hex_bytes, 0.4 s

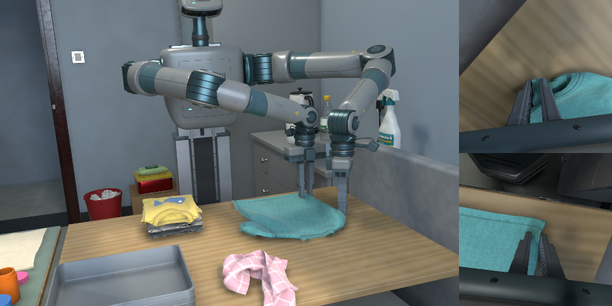R 227 463 1342, 0 100 0, 96 0 28, 17. L 306 462 1178, 0 100 -1, -34 -1 -94, 16. Base. Camera 478, -1 23 97, 100 5 0

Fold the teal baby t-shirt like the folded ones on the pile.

8027D4800807802800EF880681D8007E87FA800EE6800800800
